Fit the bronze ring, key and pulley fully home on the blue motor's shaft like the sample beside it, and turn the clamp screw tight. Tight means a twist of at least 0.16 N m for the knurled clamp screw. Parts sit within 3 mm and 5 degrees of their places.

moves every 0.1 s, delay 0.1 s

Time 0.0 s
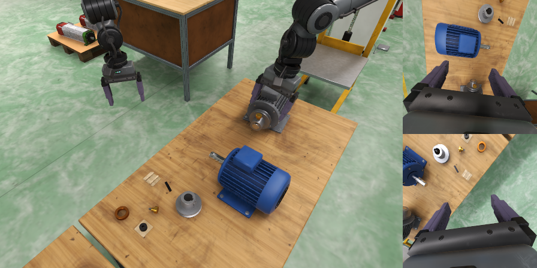C546 R437641427506599484401504484094e415558507 L551632405481598498425487564094e629542430

hold
B500502504
B500506513
B500512526
B500518539
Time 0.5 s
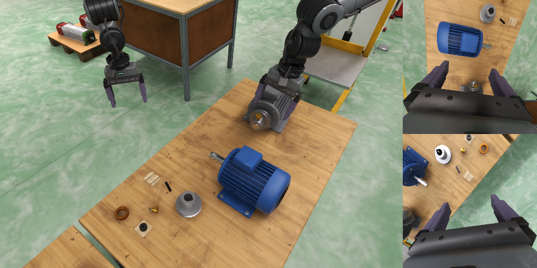C546 R443641422507599485402504480094e418559501 L558633404481598497422487561094e635542433

B501524550
B502529559
B504532566
B506534571
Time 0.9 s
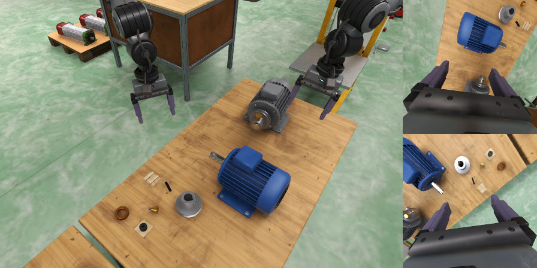C546 R479641398510599487408504461094e435559475 L595633404482598494411487544094e661542445

B508535574
B509536575
B509535573
B508532569
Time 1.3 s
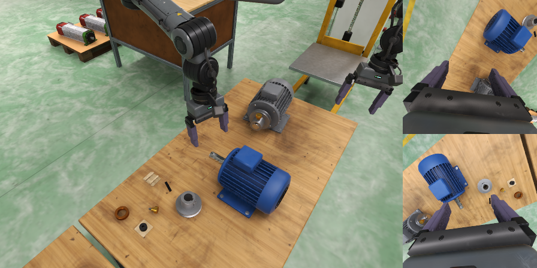C546 R517641380513599489418504443094e463558443 L629632408484598490404487526094e689542465

B507529561
B507525552
B506520543
B504514531
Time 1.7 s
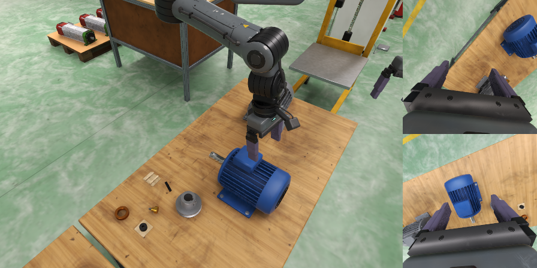C546 R551641370514599491429504430094e487558424 L657632417486598488401487510094e707542483

B502508518
B501503507
hold
hold
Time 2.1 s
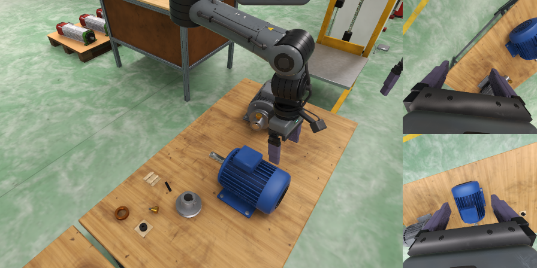C546 R557641369514599492431504428094e492558420 L662633420486598487401487506094e710542487

hold
hold
R500501500 L500501500
R500505500e500505500 L500505500e500505500
R500512500e500512500 L500512500e500512500
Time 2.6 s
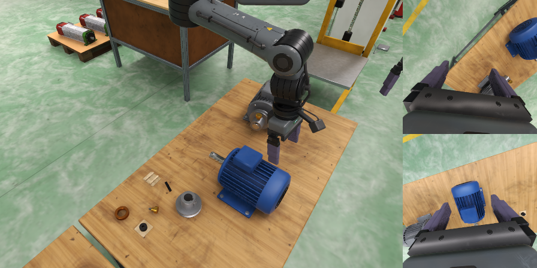C546 R557641369515599491431504428094e492559420 L662633420486598487401487506094e710542487

R500519500e500518500 L500518500e500519500
R500524500e500522500 L500524500e500522499
R500526500e500524500 L500527500e500522498
R500525500e500524500 L500525499e500522499
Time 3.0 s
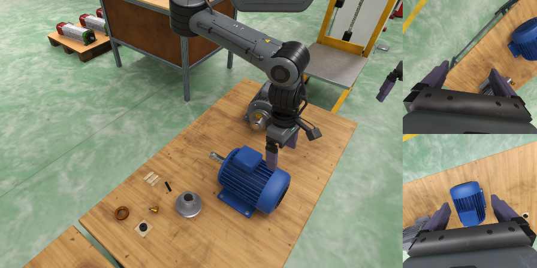C546 R557651369515599491431504428094e492569420 L662642420486598487401487506094e710552487

R500522500e500523500 L500522499e500522500
R500522500e500523500 L500522500e500523500
R499522500e500522500 L499521500e500522500
R500520500e500520500 L499520500e500521500
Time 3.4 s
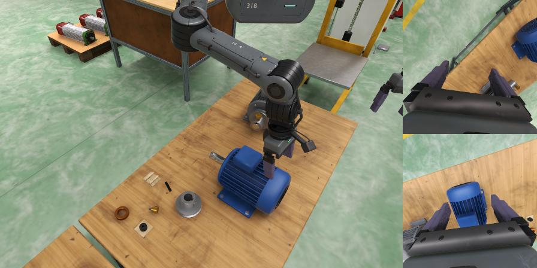C546 R557661369515599492431504428094e492579420 L662653420486598487401487506094e710561487

R500520500e500520500 L500521500e500520500
R500519500e500519500 L500519500e500519500
R500515500e499517500 L500515500e500519501
R500509500e499512500 L500509500e500515502
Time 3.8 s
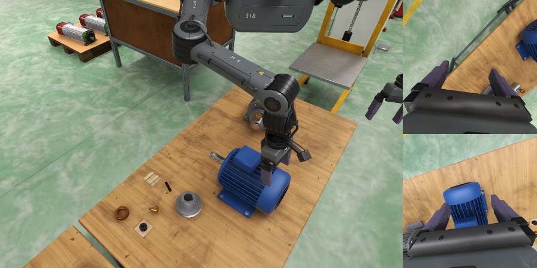C546 R557670369515599492431504428094e492587420 L662661420486598487401487506094e710570487

Re499506500
hold
hold
hold
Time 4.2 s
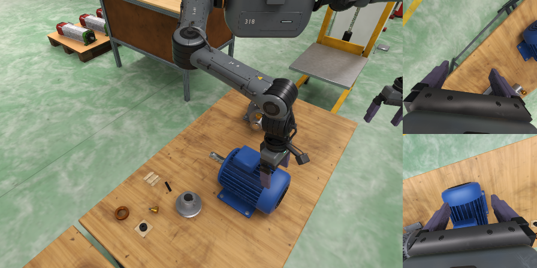C546 R557671369515599491431504428094e492589420 L662662420486598487401487506094e710572487

hold
R495501496499502501480
R487503492498504501500
R474505488497508502500
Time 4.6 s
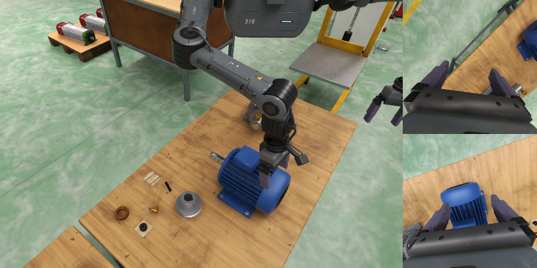C546 R555671368513599490429502430094e491589421 L662662420486598487401487506094e710572487

R461508487495512503500
R450511487493515504500
R442513490492516504500
R439514493492517503500 L500500500
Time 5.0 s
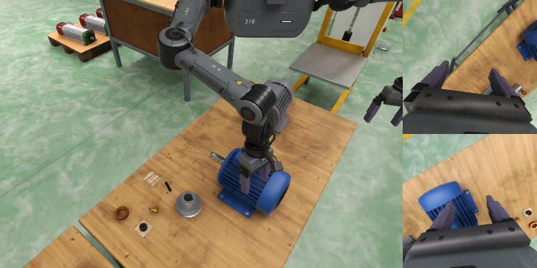C546 R534676363505598478416492447074e477591424 L662662420486598487401487506094e710572487

R439514496491517503500
R439514498491517503500
R439515500490517502500
R439515500490516501500
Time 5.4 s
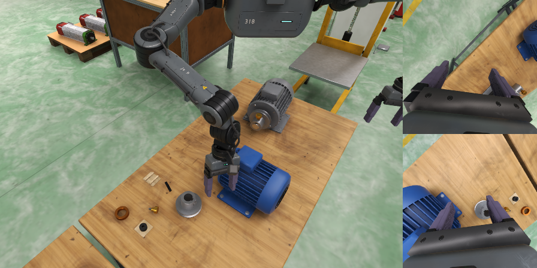C546 R507682362493594465405483472074e459594433 L662662420486598487401487506094e710572487

R440515501490516501500
R440515502489516501500
R440516504488516500500
R440517504488515499500e471503529
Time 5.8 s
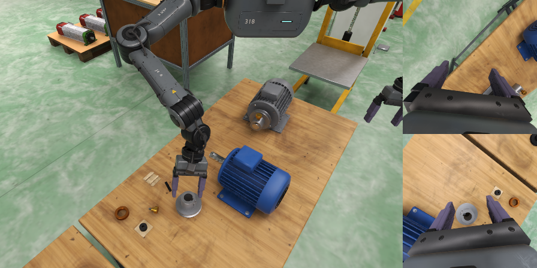C546 R480689363482587454402480500074e444597445 L662662420486598487401487506094e710572487

R441517504487515499500
R442518505487515499500
R443520507487514498500
R443522507486513497500
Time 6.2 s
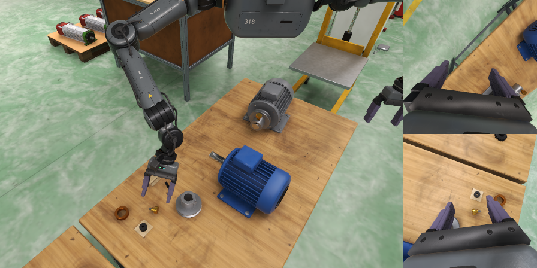C546 R451698366471576442405485528074e435600458 L662662420486598487401487506094e710572487

R444523508486513498500
R449527509486512498500
R456530509486511497500
R467530508489509497500
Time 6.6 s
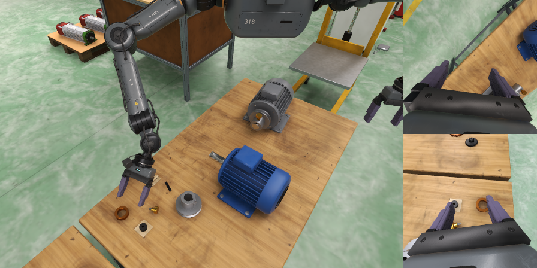C546 R432708370463566434411495545074e433606465 L662662420486598487401487506094e710572487

R477526504492506498500
R489519500495503499500
R496511499e507507494
hold
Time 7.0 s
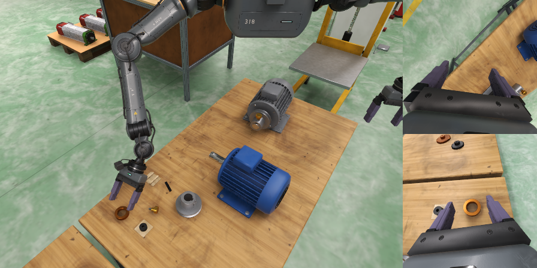C546 R425717371460561431414500551074e436612464 L662662420486598487401487506094e710572487

hold
hold
R500501500
hold
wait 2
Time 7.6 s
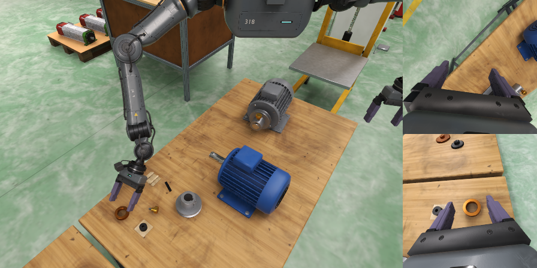C546 R425717371460561432414500551074e437612464 L662662420486598487401487506094e710572487

R500502499500500500492
R499505498
R498510497
R497513496
R497515496
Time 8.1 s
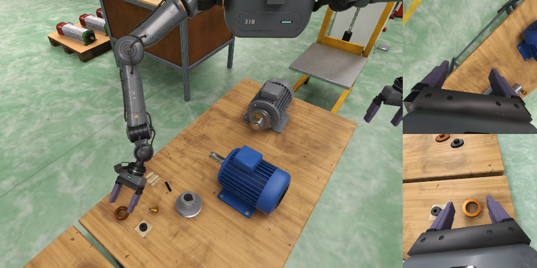C546 R424720370460561432414500551074e440616462 L662662420486598487401487506094e710572487

R497515495
R498512495
R498509497
R498506498
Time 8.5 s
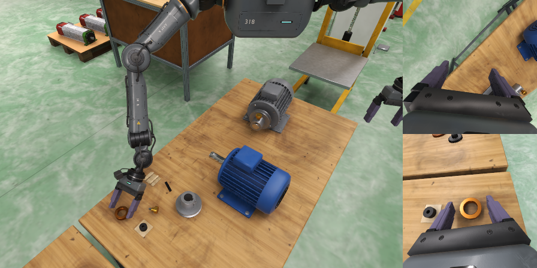C546 R423726368460561431414500551066e444621460 L662662420486598487401487506094e710572487

R499504499
hold
hold
hold
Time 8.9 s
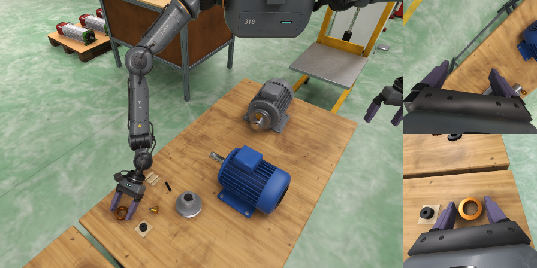C546 R423728367460561432414500551066e446622459 L662662420486598487401487506094e710572487

R500500500500500500460
R500500500500500500460
R500500500500500500460
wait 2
R500500500500500500460
R500500500500500500490
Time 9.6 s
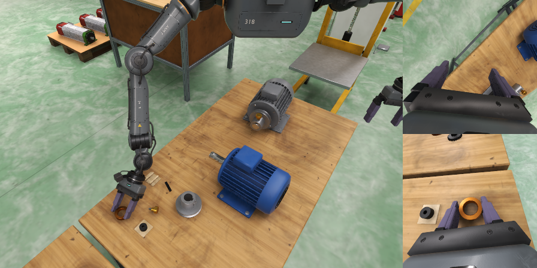C546 R423728367460561432414500551051e446622459 L662662420486598487401487506094e710572487

R500500500500500500490
R500498500500500500490
R500494500
R502486503499501497500
R507477508497503492500
R515472517495506486500
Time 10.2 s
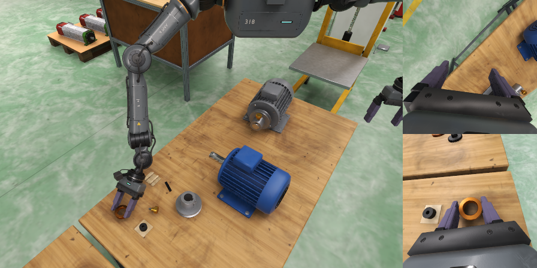C546 R424723369461562431414504552051e440616462 L662662420486598487401487506094e710572487

R524471527493509479500
R532476536492510474500
R538483542492511471500
R543489545493512470500
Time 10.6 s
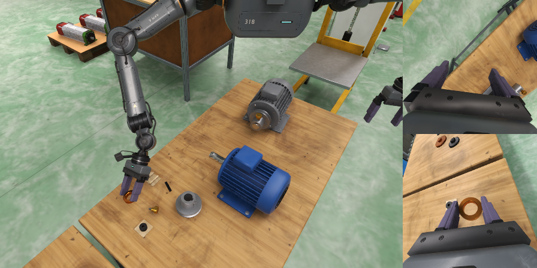C546 R435712382473565429429536560051e428607477 L662663420486598487401487506094e710572487

R545493545494513470500e488489524
R545496545496513469500
R545498545497513469500
R547500545498514469500
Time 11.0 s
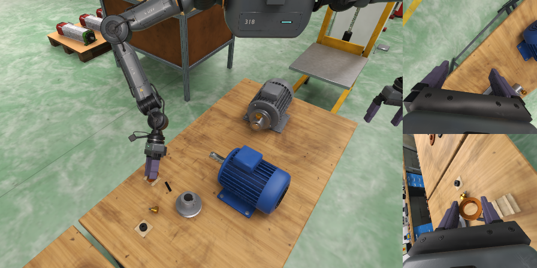C546 R455709401489568427466566567051e424603487 L662662420486598487401487506094e710573487

R549501544500514469500
R549501541501513470500
R550501537502513470500
R553502530503513471500
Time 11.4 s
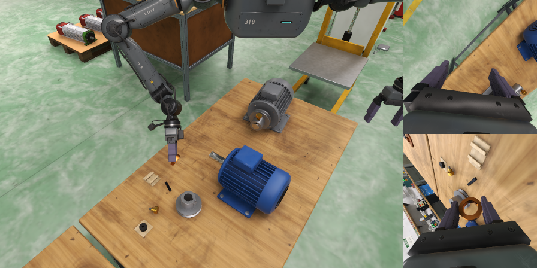C546 R477709420506569428513571569051e424607491 L662663420486598487401487506094e710573487

R554502522504512473500e509519495
R548502511504510478500
R537501501503507485500
R525500497502504491500
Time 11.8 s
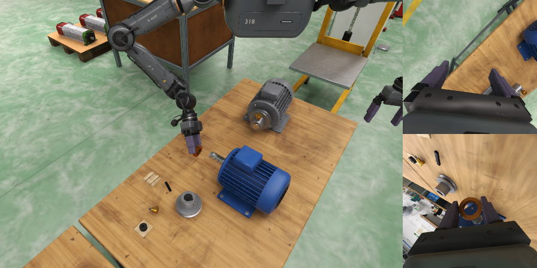C546 R498710427519568429549556567051e428615489 L662662420486598487401487506094e710572487

R514500496501501496500
R506500497
hold
hold
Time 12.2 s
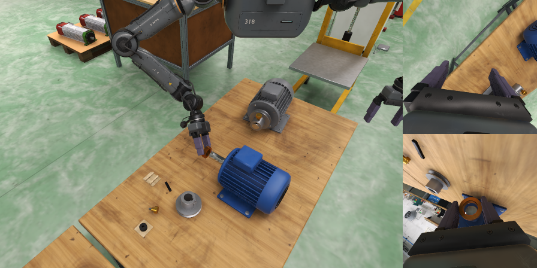C546 R504710426521568430554552566051e429617488 L662662420486598487401487506094e710572487

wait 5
R501499499
R502499498
R504499496500501501500
R506499495501501501500
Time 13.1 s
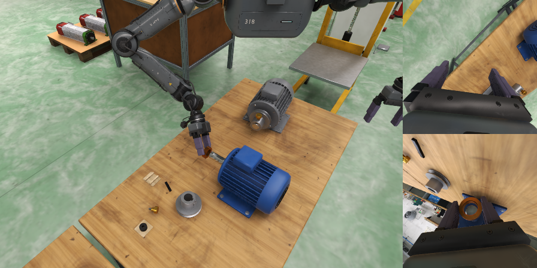C546 R504710425521568429554552566051e430618487 L662662420486598487401487506094e710572487

R510499493
R512500491
R514500489
R516499487
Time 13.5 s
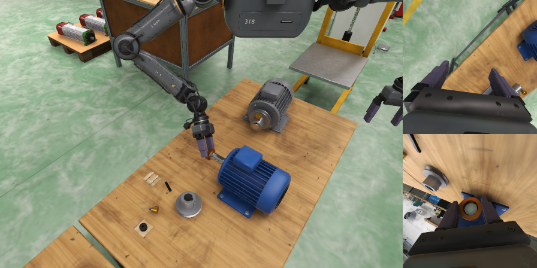C546 R509710422520568430554552566051e432621484 L662662420486598487401487506094e710572487

R519499486
R520499485
R519500485500500501500e512509485
R517500486
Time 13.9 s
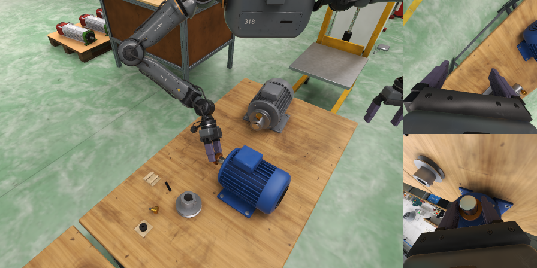C546 R517710415520568430554552566051e437625479 L662662420486598487401487506094e710572487

R514499489
R510499492
R506500496
R503500498
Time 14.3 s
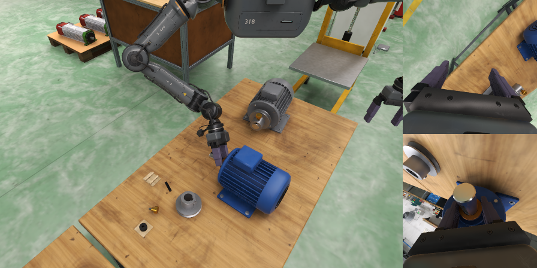C546 R522710410519569430553553566051e440627476 L662663420486598487401487506094e710572487

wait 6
R501500499500500500515
hold
hold
hold
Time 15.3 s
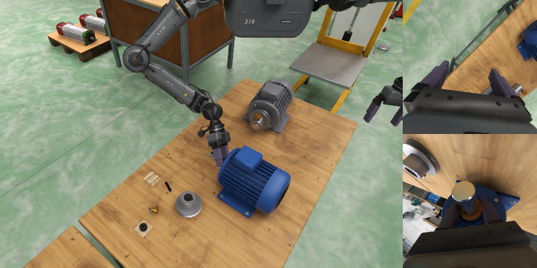C546 R523710411520569430553552566053e440627476 L662663420486598487401487506094e710572487

hold
hold
hold
R499497501
R498493504
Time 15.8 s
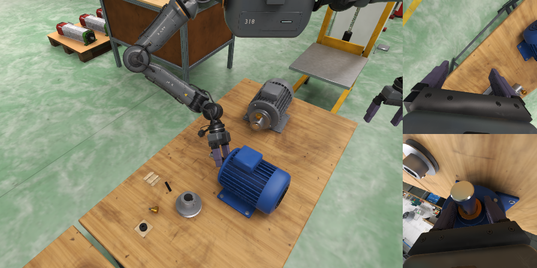C546 R523710411519569430554552566066e440627476 L662663420486598487401487506094e710572487

R496488513500499501500
R494483521499498502500
R490480526498492506500
R486480529496486512500
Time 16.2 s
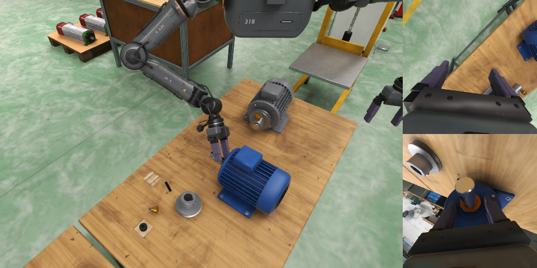C546 R521704417520569430550554567066e435623480 L662662420486598487401487506094e710572487

R478484528493480518500
R472489524492475523500
R465493514491472525500
R461498504490471526500
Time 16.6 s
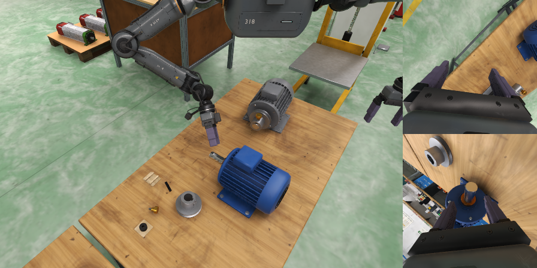C546 R511697429523568430508570571066e426611488 L662663420486598487401487506094e710572487

R458502496489471526500
R459505491489471525500
R459507486489471525500
R461508483489471526500
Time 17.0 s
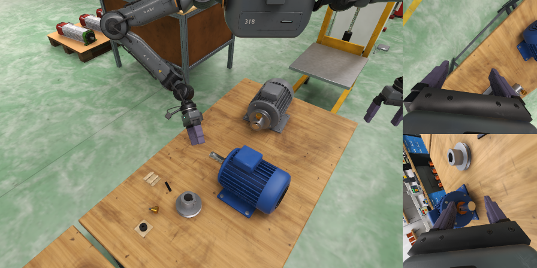C546 R492698427527567431451572550066e421599494 L662663420486598487401487506094e710572487

R463510480489471526500
R464512477488472525500
R467514475487472525500e501499490
R471516474487472525500
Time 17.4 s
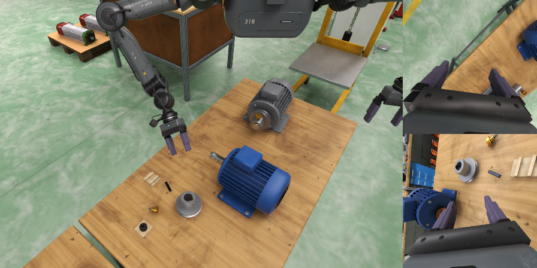C546 R476703418531566432413549509066e421596493 L662663420486598487401487506094e710572487

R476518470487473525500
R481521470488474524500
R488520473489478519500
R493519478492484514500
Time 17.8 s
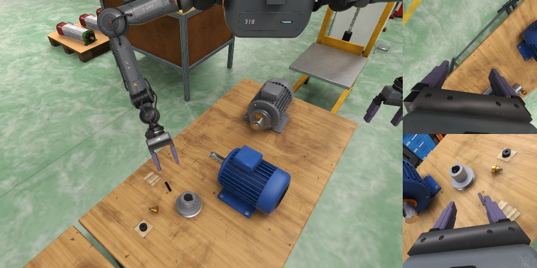C546 R466712405535565433407513465066e424602484 L662662420486598487401487506094e710572487

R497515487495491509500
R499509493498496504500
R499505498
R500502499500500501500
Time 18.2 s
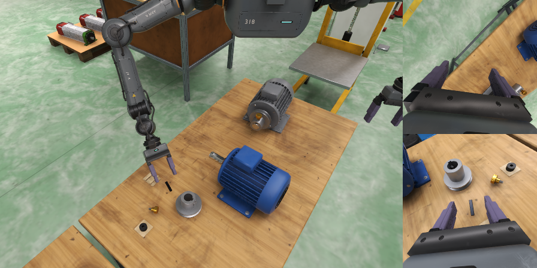C546 R465717400536565433412500453066e426606480 L662662420486598487401487506094e710572487

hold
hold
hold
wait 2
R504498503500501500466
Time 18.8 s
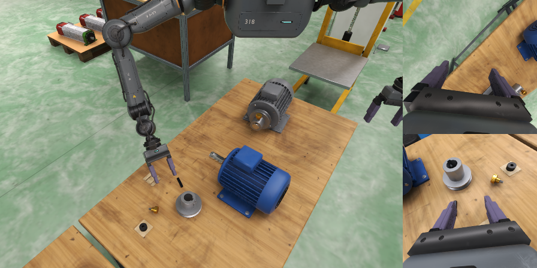C546 R465718400535565433412500453066e426606480 L662662420486598487401487506094e710573487

R509496506500502500500
R516495509501503500500
R522495510501504500500
R522499509501504500500
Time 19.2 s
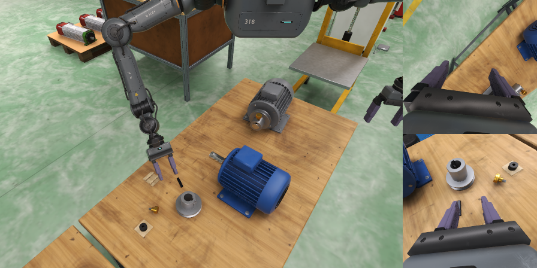C546 R470716402533566432410500456037e425605482 L662663420486598487401487506094e710573487

R518503507501503500500
R511504502
R504504499
R500503499
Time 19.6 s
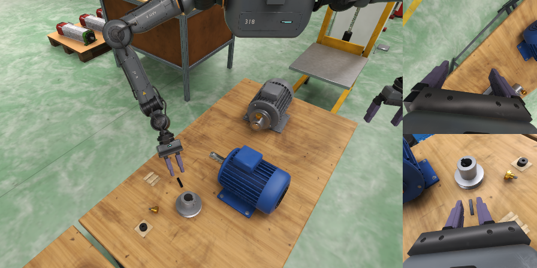C546 R477717404530566432409500459032e426607481 L662662420486598487401487506094e710573487

hold
hold
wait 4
R501503499500500501492
R502507498
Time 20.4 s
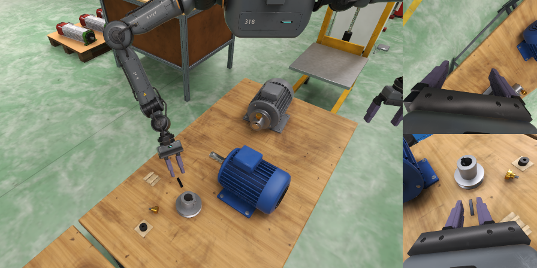C546 R476718404530567432409500459032e427607480 L662663420486598487401487506094e710572487

R503512496501499500500
R503515495
R502515495
R502514496
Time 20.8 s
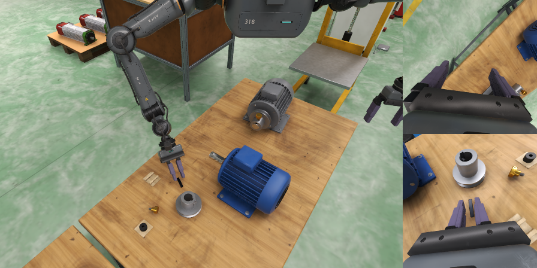C546 R478724402531567433409500458024e430612477 L662662420486598487401487506094e710572487

R501510497
R501506498
hold
hold
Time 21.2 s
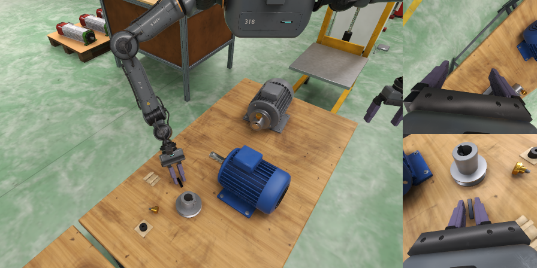C546 R478727401531567433409500459024e431614476 L662662420486598487401487506094e710572487

hold
hold
hold
hold
hold
R500500500500500500476
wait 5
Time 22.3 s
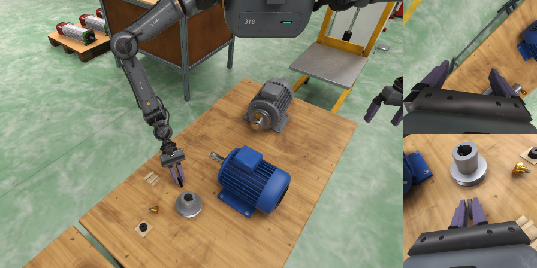C546 R478727401531567433409500459009e431614476 L662662420486598487401487506094e710573487

hold
hold
R500498500
R500494500
R502486500500499500500
